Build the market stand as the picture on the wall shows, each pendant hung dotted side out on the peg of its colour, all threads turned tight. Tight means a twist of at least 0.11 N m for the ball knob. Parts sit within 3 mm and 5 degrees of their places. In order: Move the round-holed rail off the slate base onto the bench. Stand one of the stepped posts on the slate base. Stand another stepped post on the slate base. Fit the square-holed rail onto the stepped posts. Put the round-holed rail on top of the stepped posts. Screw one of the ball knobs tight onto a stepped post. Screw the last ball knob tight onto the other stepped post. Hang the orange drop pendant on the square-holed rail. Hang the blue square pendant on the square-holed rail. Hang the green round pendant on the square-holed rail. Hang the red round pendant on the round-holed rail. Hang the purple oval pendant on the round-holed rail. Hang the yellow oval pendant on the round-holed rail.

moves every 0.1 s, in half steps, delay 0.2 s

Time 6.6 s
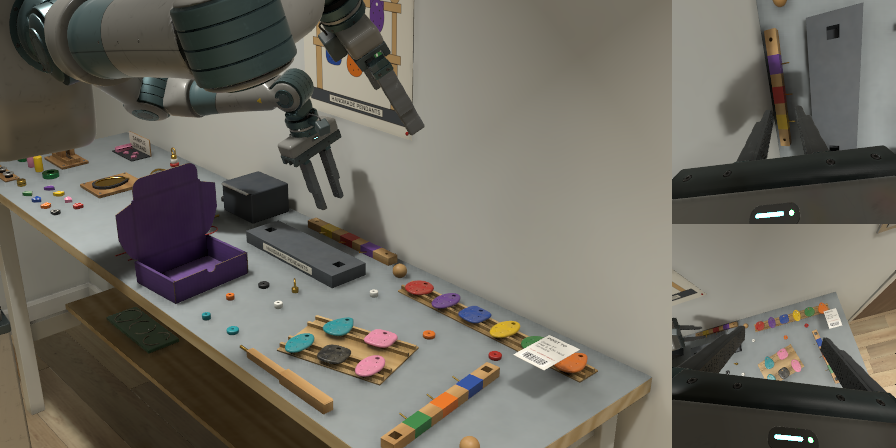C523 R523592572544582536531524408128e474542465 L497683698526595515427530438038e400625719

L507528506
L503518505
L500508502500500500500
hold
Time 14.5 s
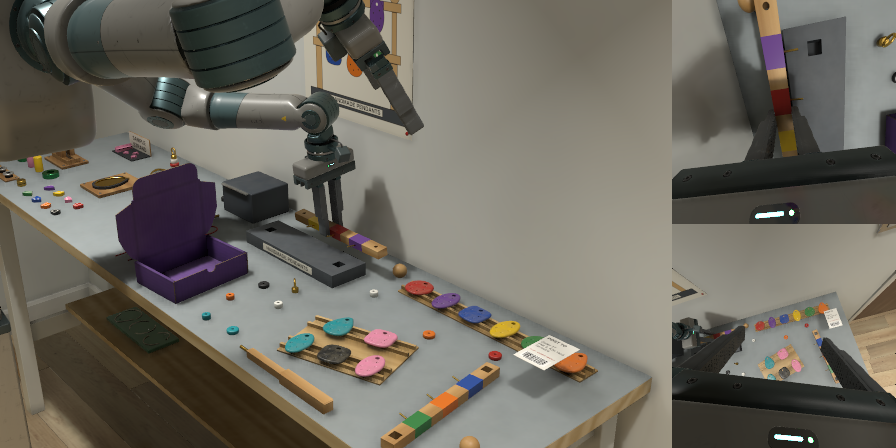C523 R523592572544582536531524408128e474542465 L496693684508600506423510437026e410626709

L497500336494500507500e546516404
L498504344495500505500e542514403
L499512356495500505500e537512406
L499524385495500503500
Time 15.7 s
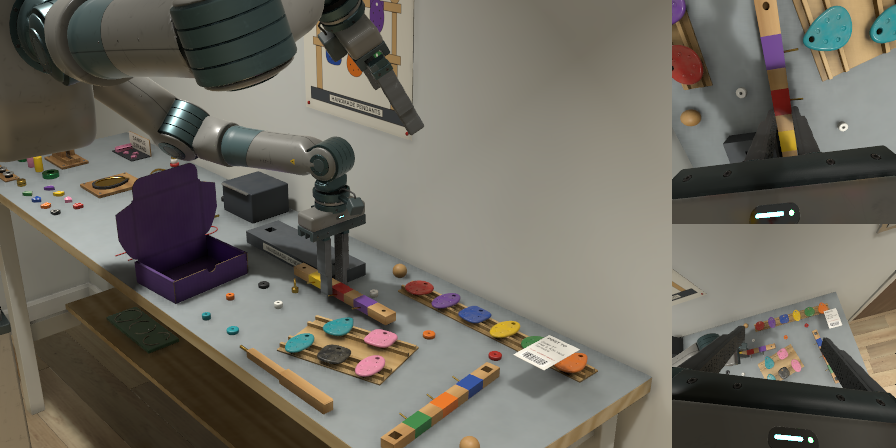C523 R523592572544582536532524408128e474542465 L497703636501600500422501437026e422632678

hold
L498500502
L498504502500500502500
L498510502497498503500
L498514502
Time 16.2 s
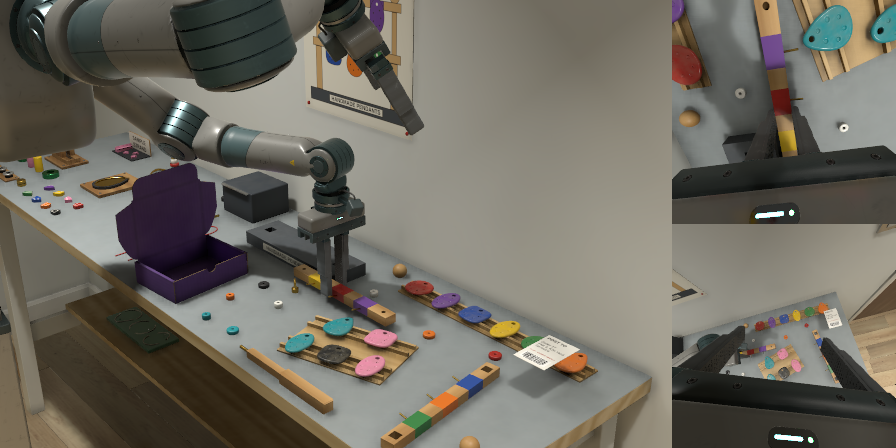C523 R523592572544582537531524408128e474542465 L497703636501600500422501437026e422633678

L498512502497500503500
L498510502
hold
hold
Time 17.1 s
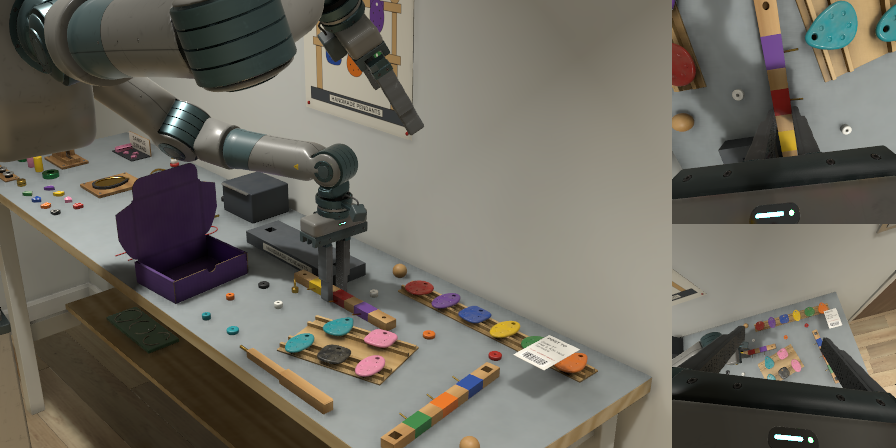C523 R523592572544582537532524408128e474542465 L497706636498600498423498437026e423632676

hold
L498492500
L498486500
L498472502500498500500
L494458507
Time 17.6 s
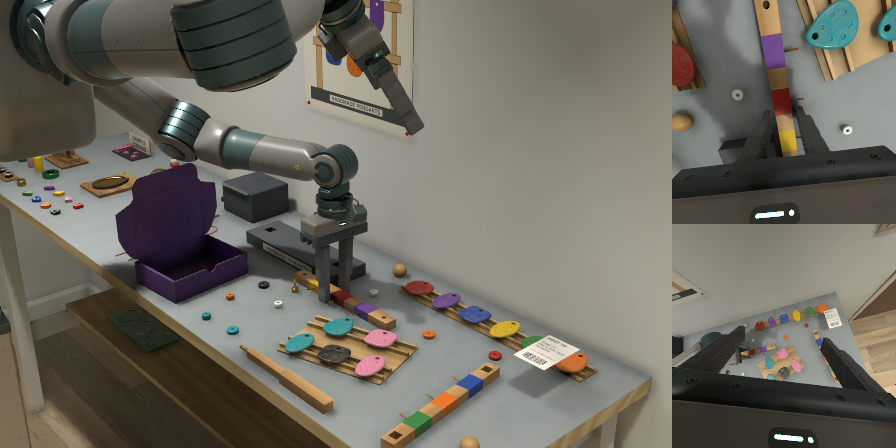C523 R523592572544582537531524408128e474542465 L497706636498600498423497437040e423632676

L490442516497492503500
L482430533496484507500
L468430554494472511500e493480562
L452438579491460512500
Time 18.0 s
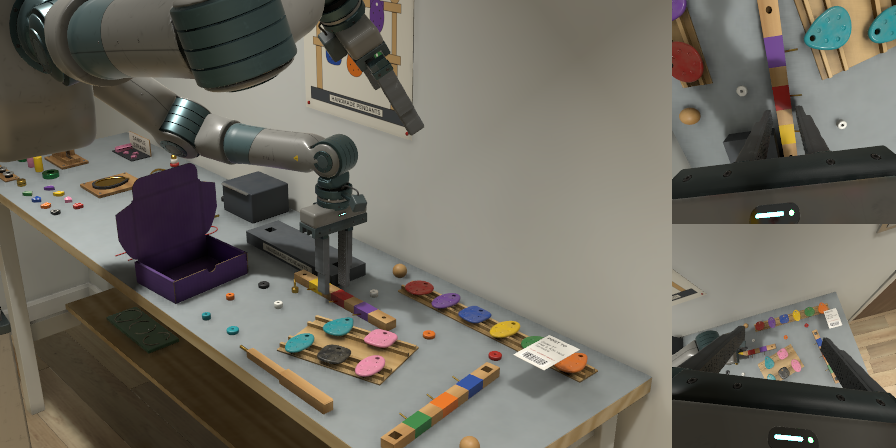C523 R523592572544582537532524408128e474542465 L497700637498600498424497436040e423631679

L434454602489450514500e452492604
L419470615486444515500e432500612
L410480621488440516500e420500613
L403488622490440516500e411494614
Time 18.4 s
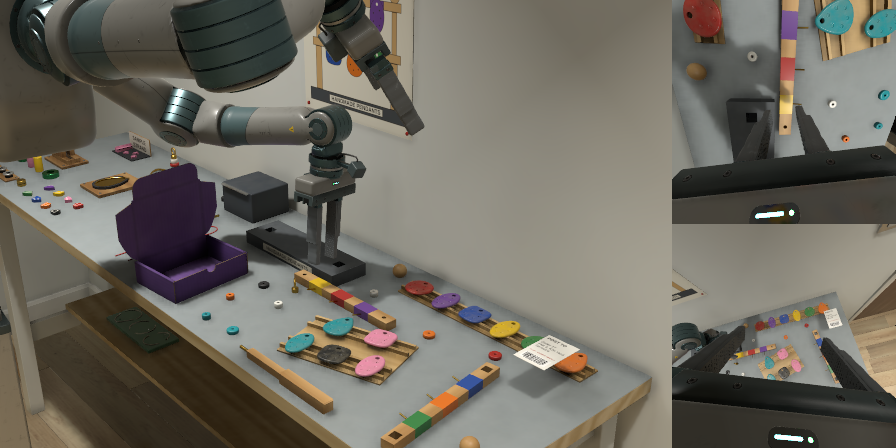C523 R523592572544582537532524408128e474542465 L490690649493599492439489422040e419630692

L402490622494440517500e408488609
L398490621496442520500e408476609
L396490618499444522500e407476596
L392490618501446523500e410462595
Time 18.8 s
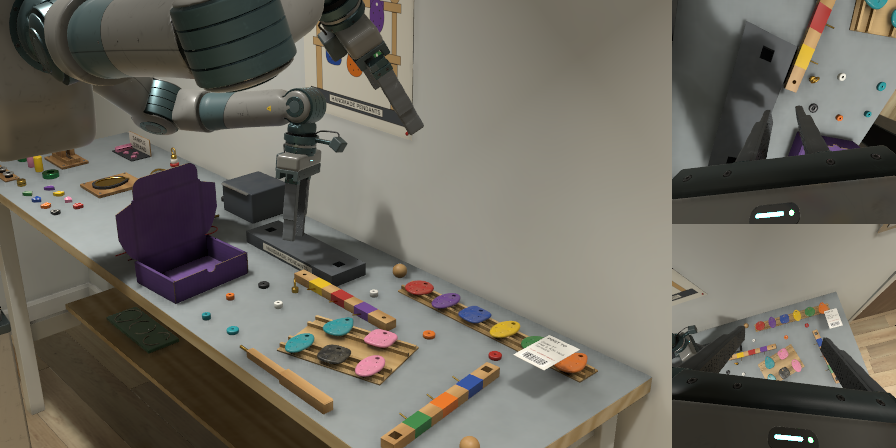C523 R523592572544582537532524408128e474542465 L475687669489598483471480406040e403629712

L389490613503446525500e408464584
L383490612503448525500
L379490604502448527500e402470564
L374492599504450528500e402458564
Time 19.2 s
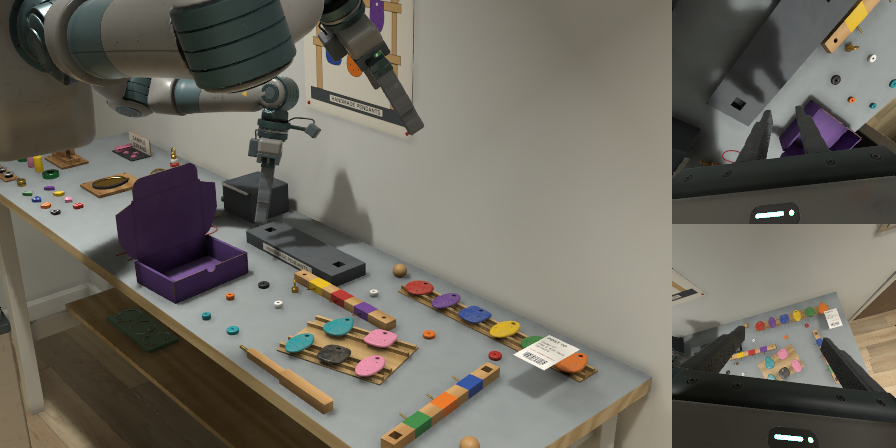C523 R523592572544582537532524408128e474542465 L457686689483596478506479402040e387624728

L369494592506452530497e403454559
L363498584505456532500
L363502574505460532500
L368512561506464530500
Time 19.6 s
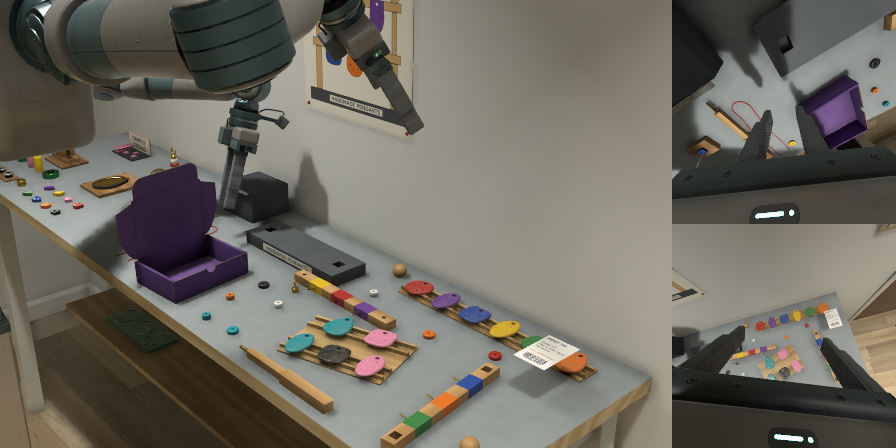C523 R523592572544582537532524408128e474542465 L436685706475593474538484409037e369617740

L384522542504472528500
L406530526504480521500
L432534510503488515500
L457532499502494509500
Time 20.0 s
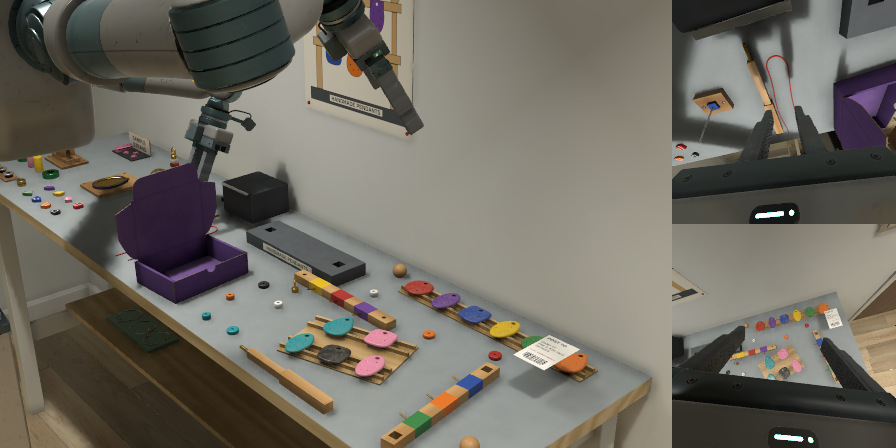C523 R523592572544582537532524408128e474542465 L414687717466589470559495419037e353613745

L475526494
L485518495
L491512496
hold
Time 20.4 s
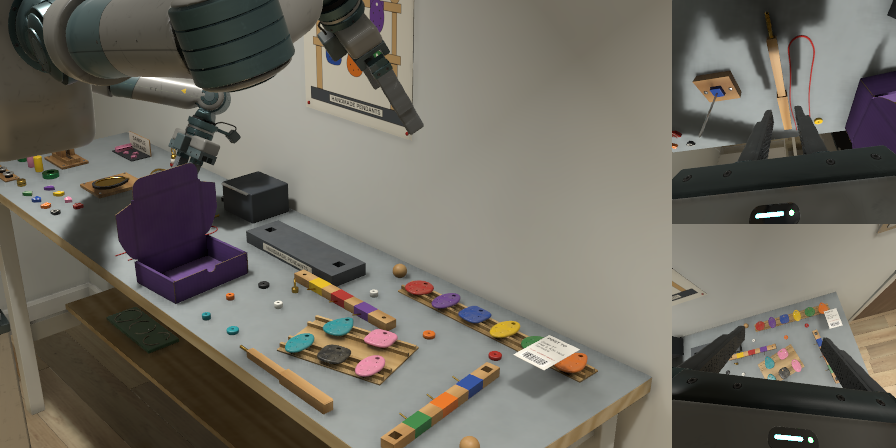C523 R523592572544582536531524408128e474542465 L405692718461587468563500423037e348614744

hold
hold
hold
hold
L497502497
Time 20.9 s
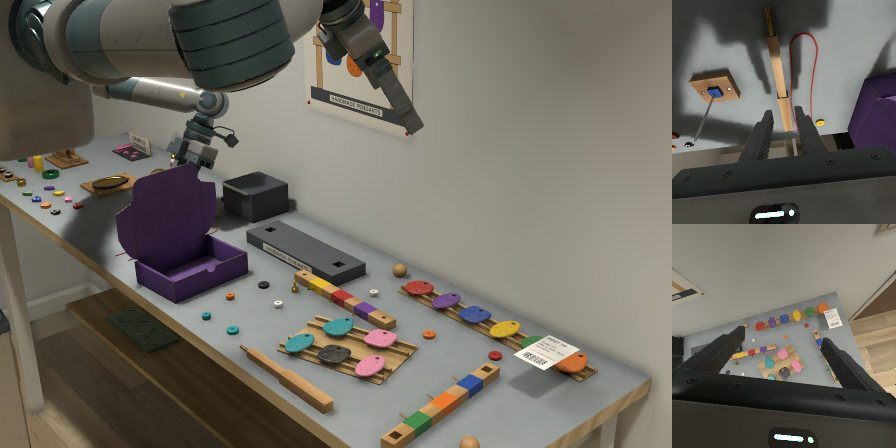C523 R523592572544582536532524408128e474542465 L404694718461587469563500423037e348615744

L495508495
L492520492
L488528489
L484534488
L483536486
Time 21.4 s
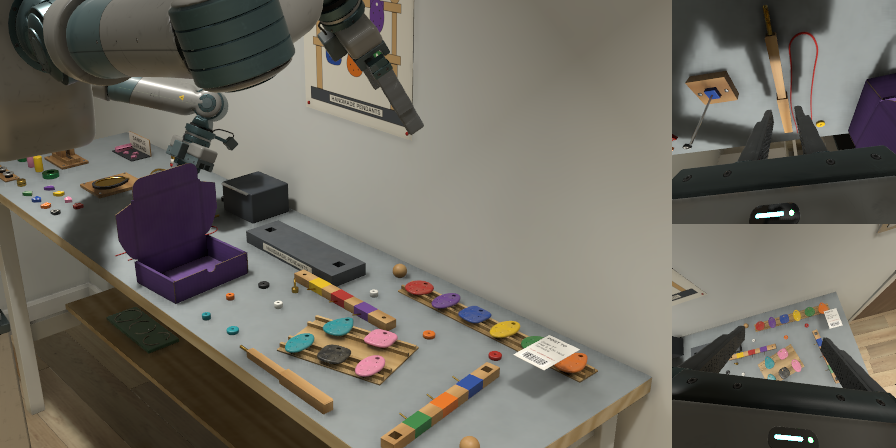C523 R523592572544582536531524408128e474542465 L403696717461587469563500423037e347615743

L484534488
L486528491
L489520494
L491514494
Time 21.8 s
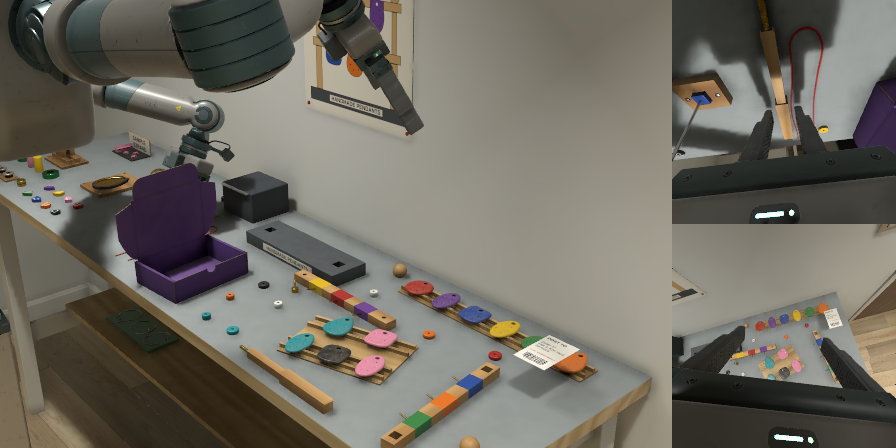C523 R523592572544582536531524408128e474542465 L401702715461587469563500423037e346618742

hold
hold
hold
L498498500500498500475
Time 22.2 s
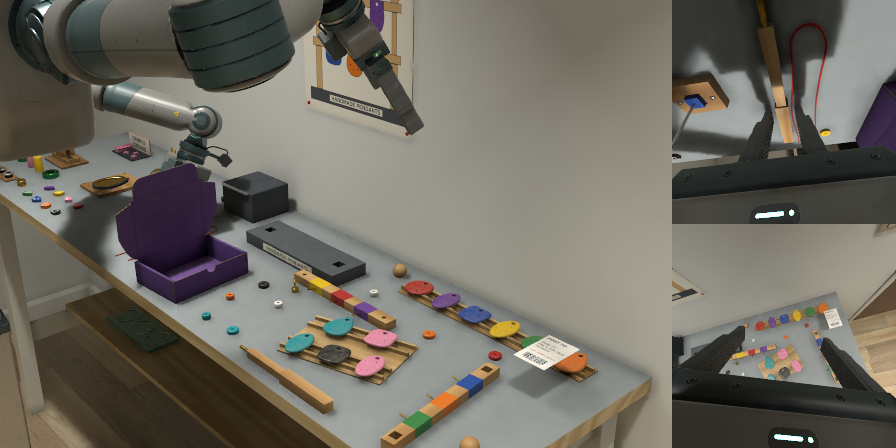C523 R523592572544582536531524408128e474542465 L400704714461587469563500423037e345619741

hold
hold
hold
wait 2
L498492500
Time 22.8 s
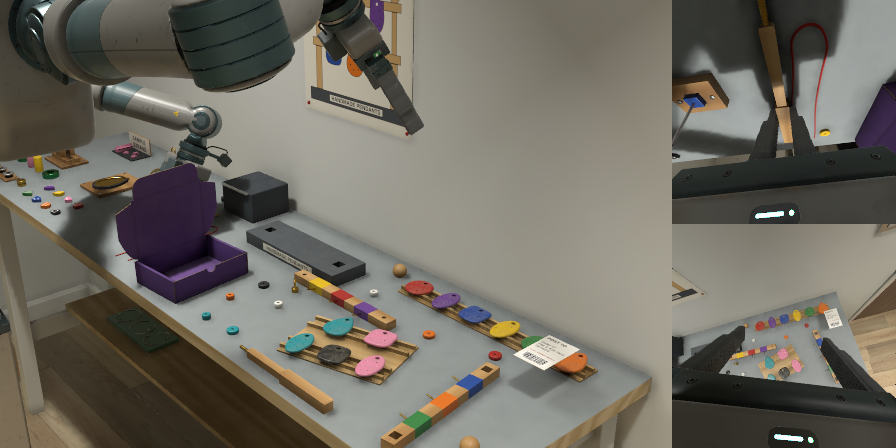C523 R523592572544582536531524408128e474542465 L400704714461587468564500423019e345619741

L498484500
L500468500500502498500
L502452500499502496500
L511434498498508489500
L521424498498512481500
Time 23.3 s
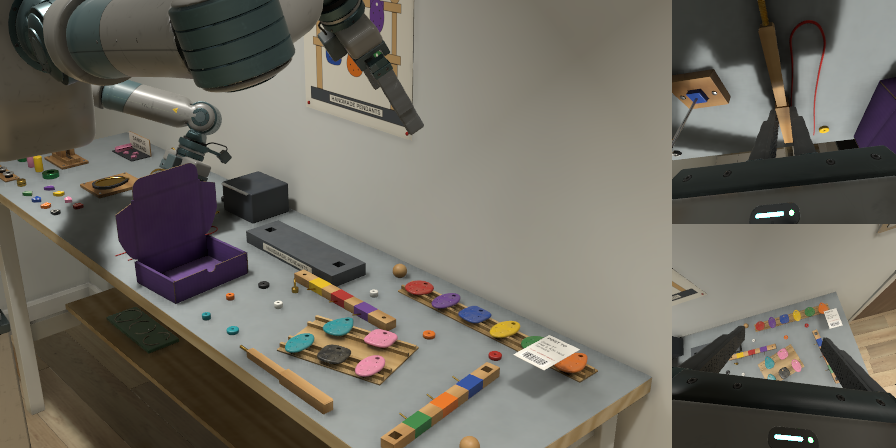C523 R523592572544582536531524408128e474542465 L400701714462587469564500423019e345618742

L540420496497522469500
L556424496493532456500
L573436494492540445500
L582446491491544439500
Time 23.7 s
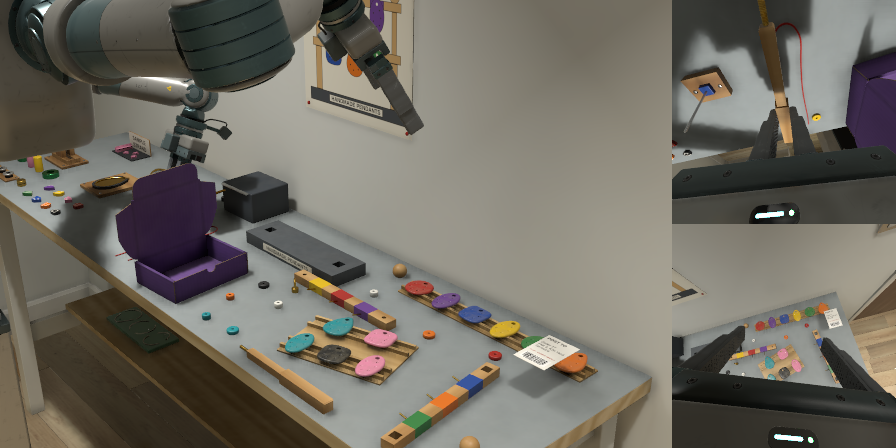C523 R523592572544582536532524408128e474542465 L404689714470591471556492418019e342612745

L586456490492546435500
L586460490493548431500
L587462488493548431500
L587462488493548431500
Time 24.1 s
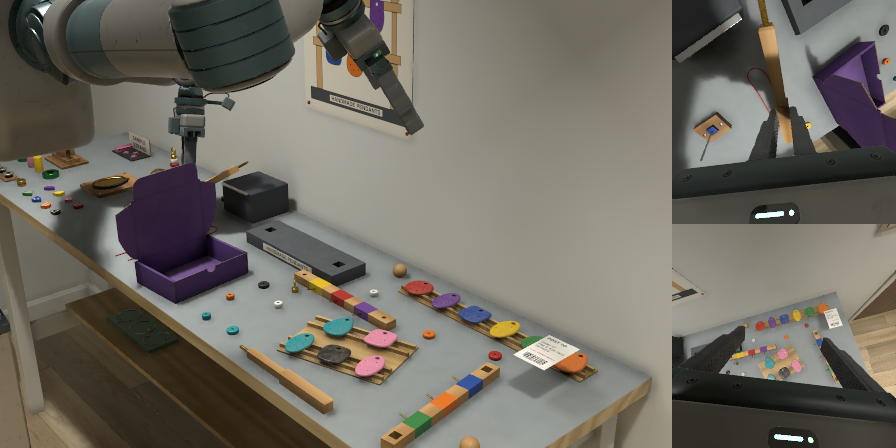C523 R523592572544582536532524408128e474542465 L419680712496596471526473407019e338608747

L587462486493548431500
L587464486493548431500
L585466486493546431500
L583468486493546431500
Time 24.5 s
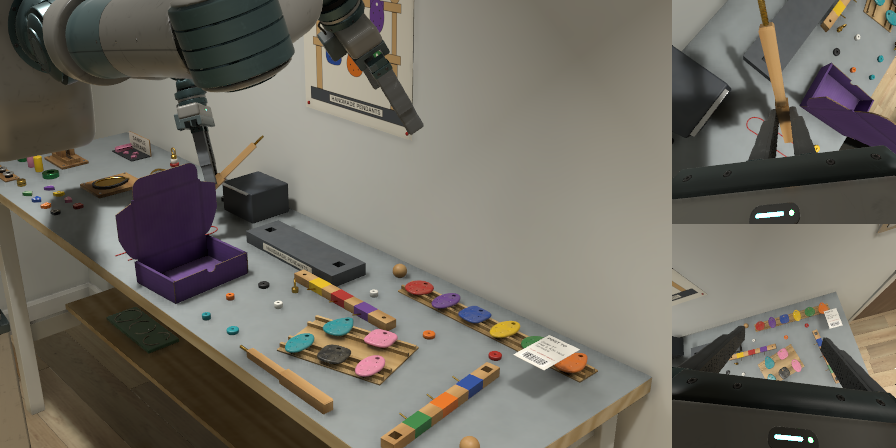C523 R523592572544582536532524408128e474542465 L434674710525590464486467407019e333607747

L581470485493546431500
L579474485493548431500
L577482484494546435500
L569496484495542439500
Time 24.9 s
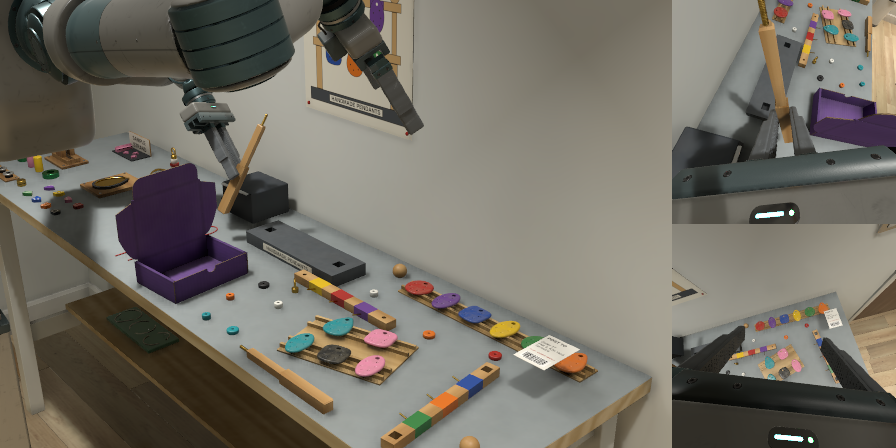C523 R523592572544582536532524408128e474542465 L448669708546573450449476417019e332610745

L554512487495534450500
L539526490496526460500
L522532493
L511532496501508488500
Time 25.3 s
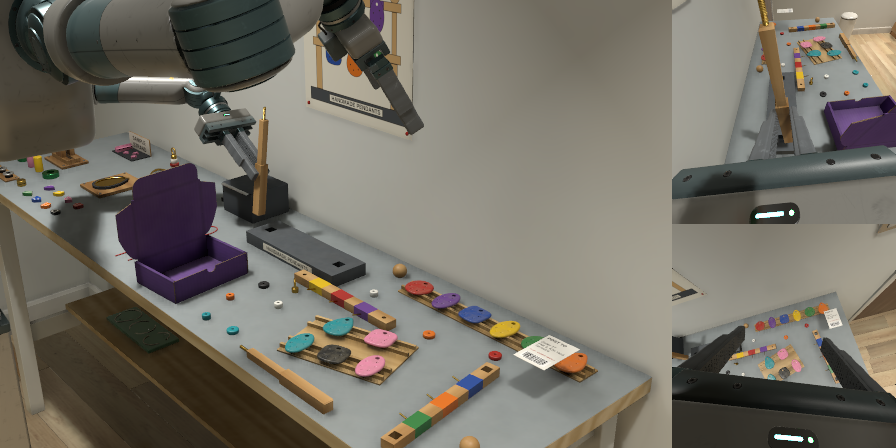C523 R523592572544582536531524408128e474542465 L459669706554554436426494433019e338621740

L502528498
L498518498
L498510500
hold
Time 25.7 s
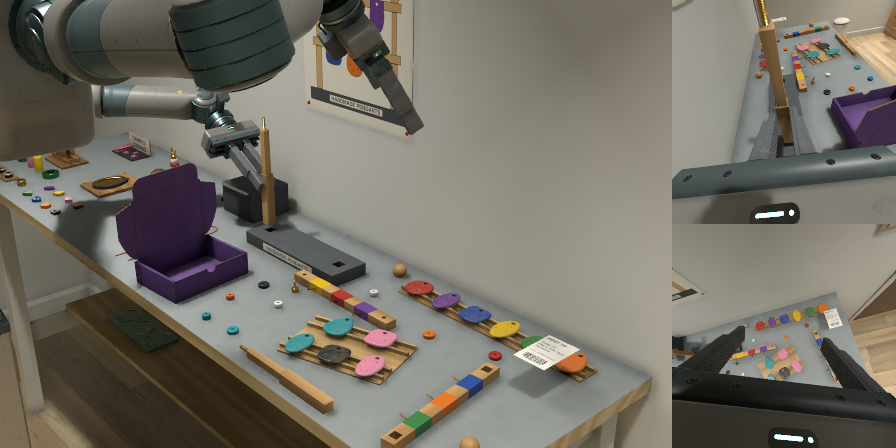C523 R523592572544582536532524408128e474542465 L462674705555550433422500437019e342627735

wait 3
L498500500
L500504500
L502508500
L502510500500498500500
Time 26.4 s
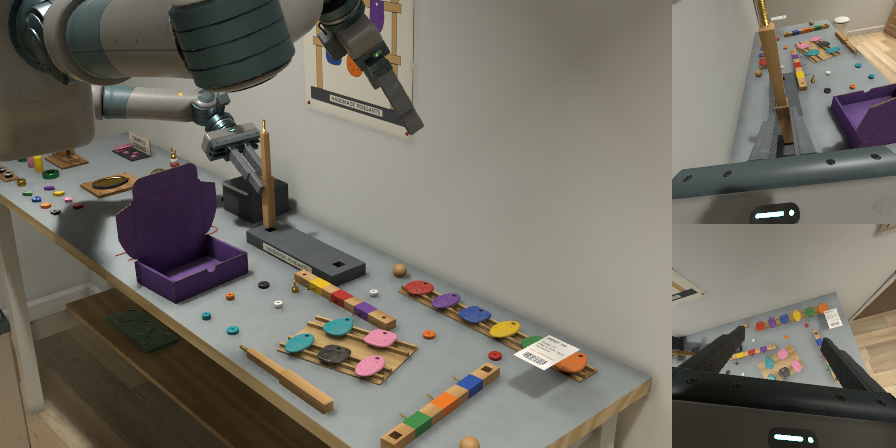C523 R523592572544582536531524408128e474542465 L462675705555550433422500437019e342627735

L500512502
L498512502
L498512500
L498510500
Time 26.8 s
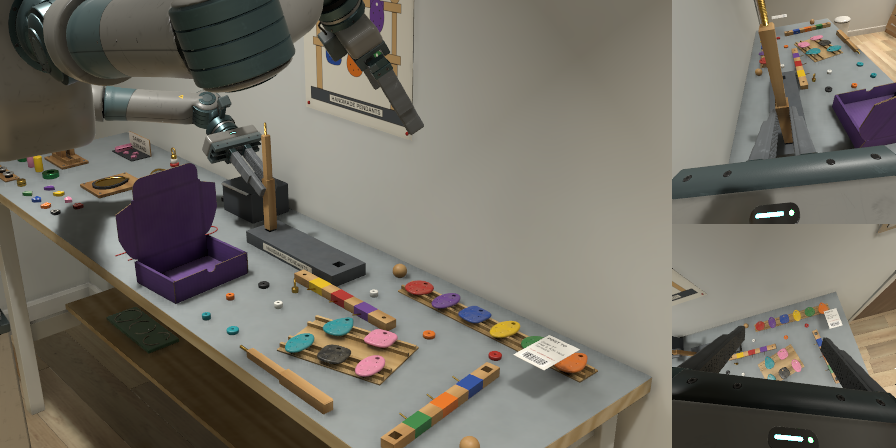C523 R523592572544582536531524408128e474542465 L463677705555550433423500436019e343628734

L498512500
L498512500
L498512500
L498512500
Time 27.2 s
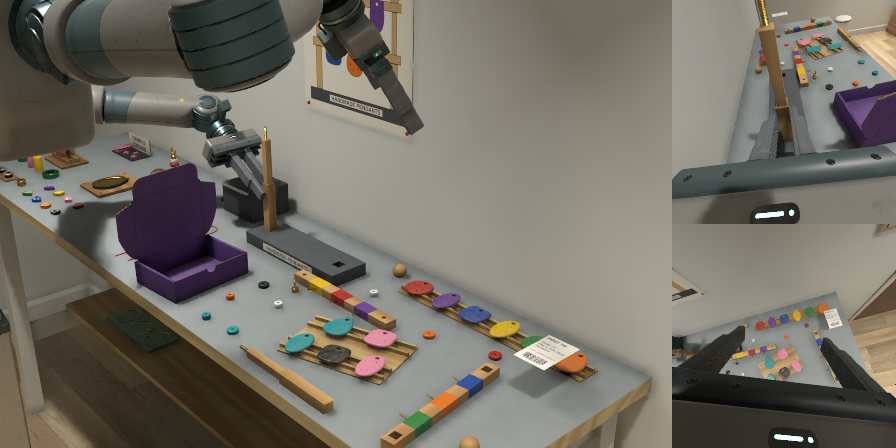C523 R523592572544582536531524408128e474542465 L462679705555550433423500436019e343629734

L498512500
L498512500
L498510500
L498508500
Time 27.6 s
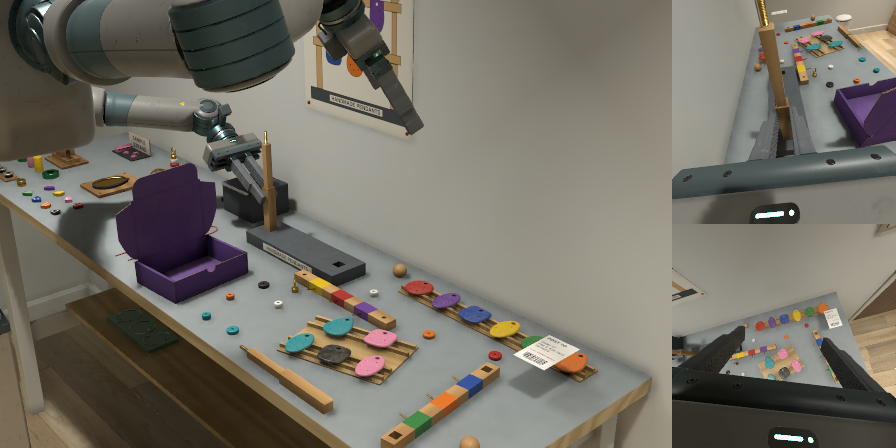C523 R523592572544582536531524408128e474542465 L463682705555550433423500436019e344630733

hold
L498502500
hold
hold
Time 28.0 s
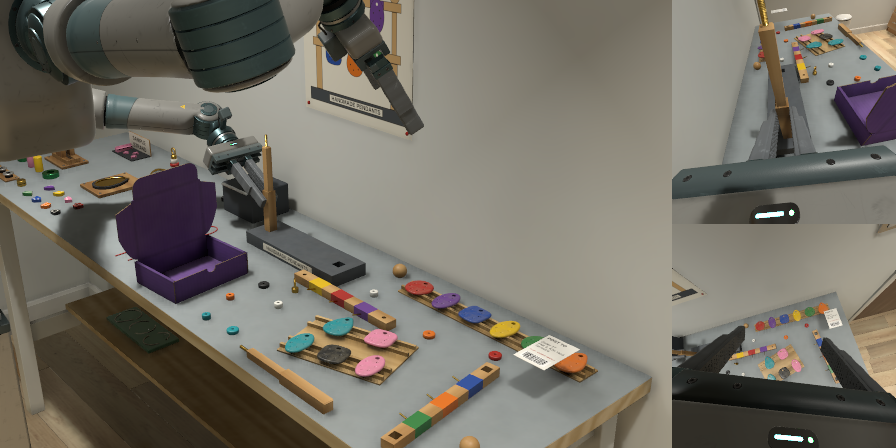C523 R523592572544582536531524408128e474542465 L463683705555550433423500436019e344631732

L498500500500500500523
hold
L498500500
hold
R495502497502502502500e500500500 L495496503
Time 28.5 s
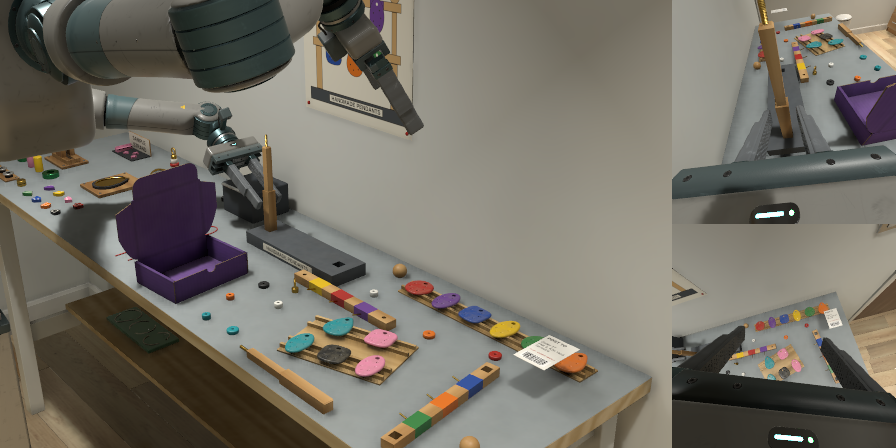C523 R523592572544582536531524408128e474542465 L463684705555550433423500436042e344631732

R491508494505504507500e495502497 L490492506
R483522492511510515500e486504491 L484486517
R475540491517518526500e477492485 L476478527
R465562490523528536500 L468472536
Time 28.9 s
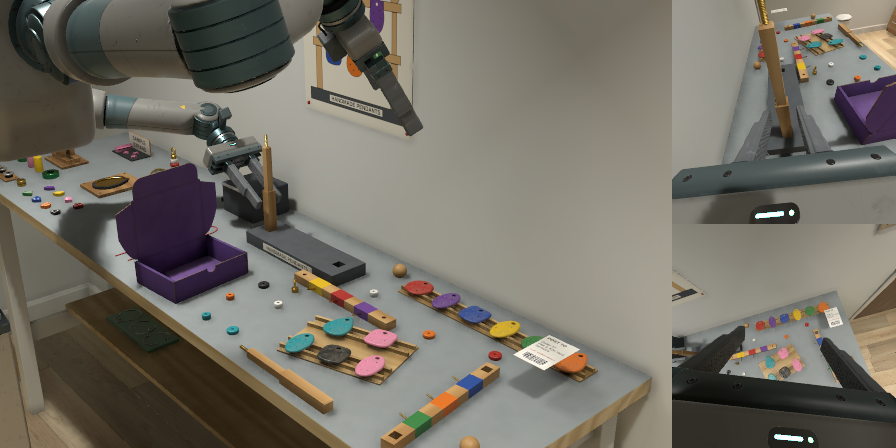C523 R522593572543582537530525408128e474542464 L462683706555550433423500436042e344630732

R457582491529536547500 L464468541
R450600493532544552469 L468470536
R446614494531550554500 L475476529
R445616498525552553460 L484484517
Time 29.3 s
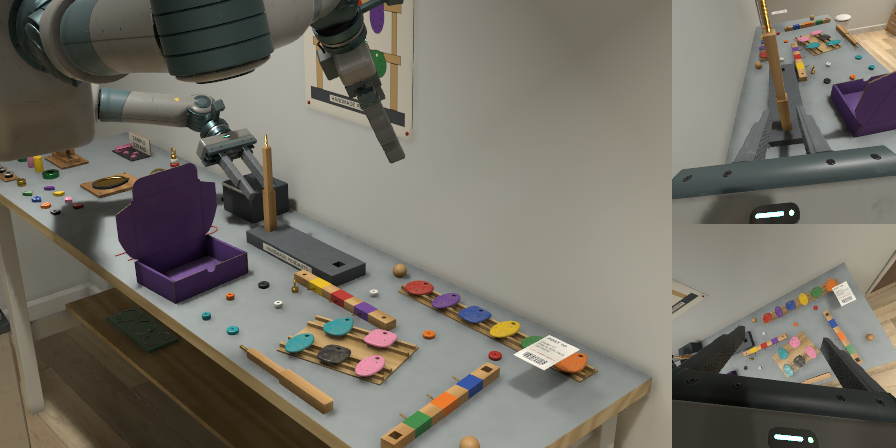C523 R518602571533585542511540409128e469539462 L458680711555550433423500436042e340627735

R443608500513552552463
R446586502496548546460
R452558504480540536479
R460536504469532530488
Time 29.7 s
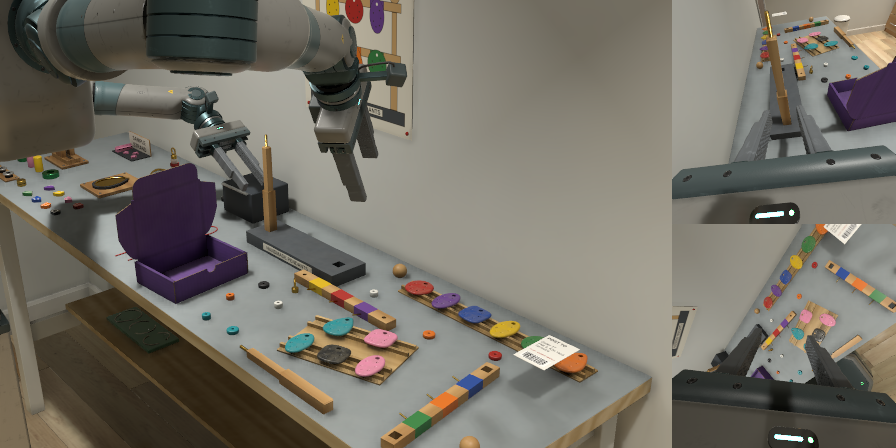C523 R509622570519586547470551419063e468540461 L454676715555550433423500436042e337625736

R462528504462526524500e581692561
R464532504456522521500e590698592
R462542504453520516500
R458568503454518512500
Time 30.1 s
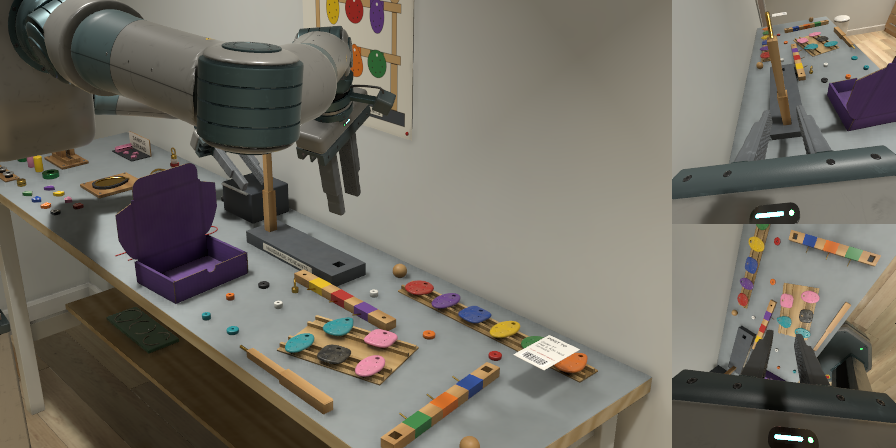C523 R502631571509595531445531423036e479563466 L454676715555550433423500436042e337625736

R451596497457518507500
R443622489463518502500
R438636482470518497500e503590552
R436644476475516492500e488578534
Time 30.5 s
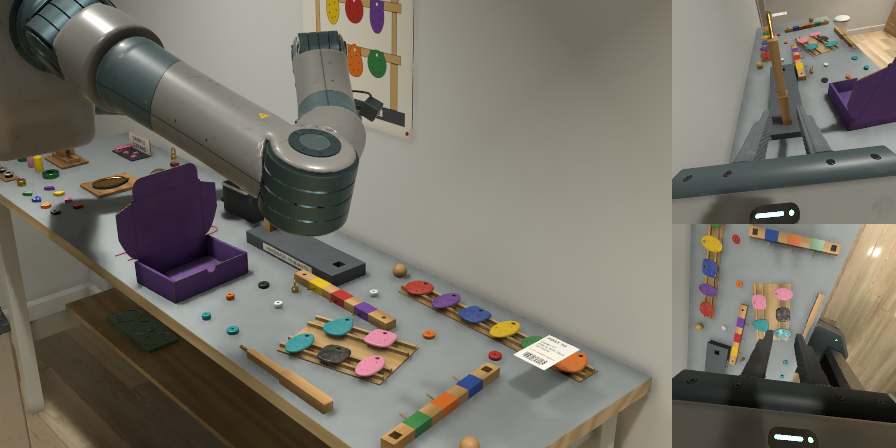C523 R495642571503600506434506425036e491590484 L455676715555550433423500436042e337625736

R439644470480516487500e475576521
R441642469483512484500e462580516
R450632468485510482500
R461614471487506483500
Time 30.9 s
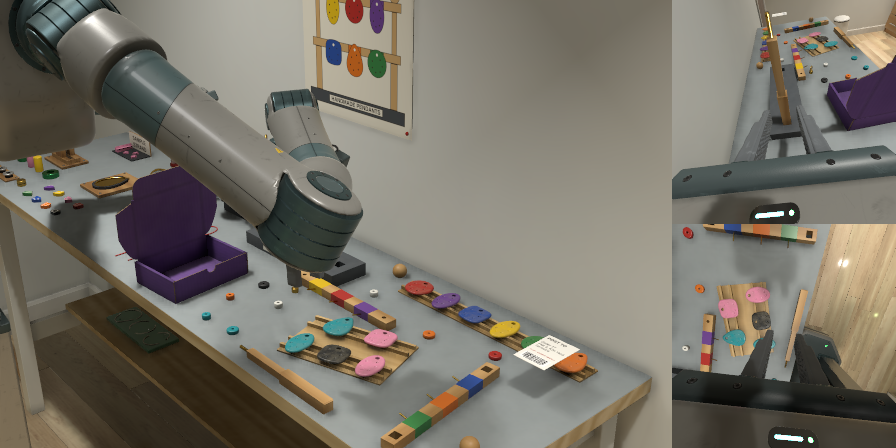C523 R485666568506599489427497432036e490605491 L454676715555550433423500436042e337625736

R475594474491504486500
R488570481496502491500
R497548487
R500530492500500498500
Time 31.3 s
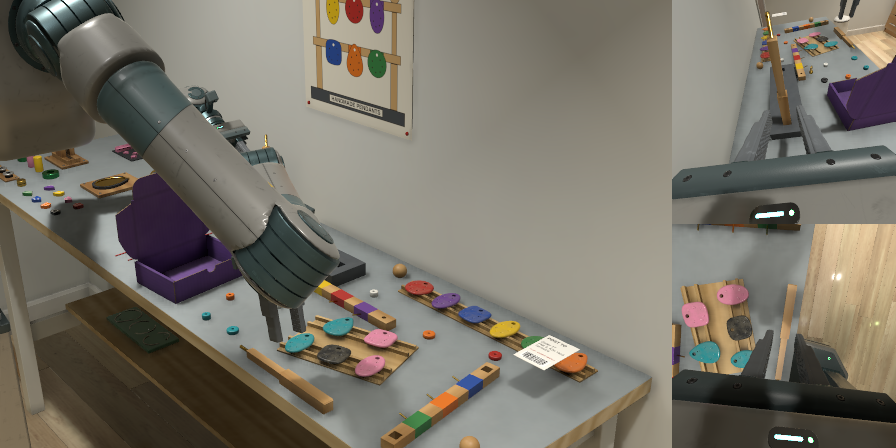C523 R478687563514597481423499436036e483616493 L454676715555550433423500436042e337625736

R501518496
R500508498
hold
hold
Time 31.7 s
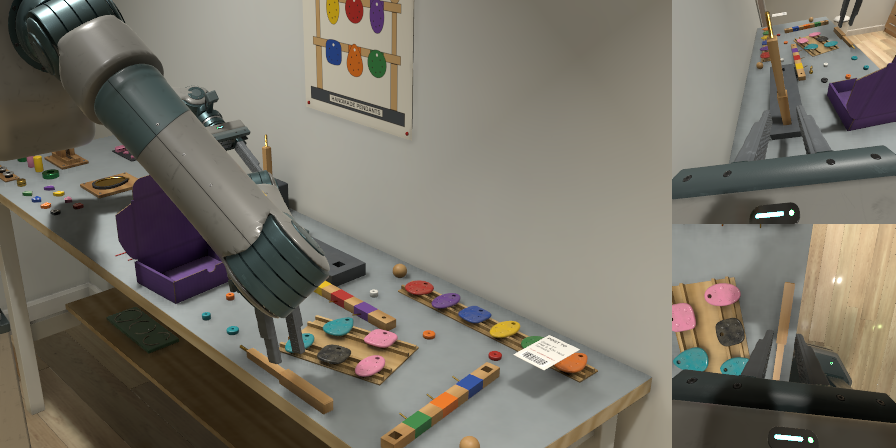C523 R478694561516597480423500436036e480618492 L454676715555550433423500436042e337625736

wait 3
R498498498 L498500498
hold
hold
R498498500
hold
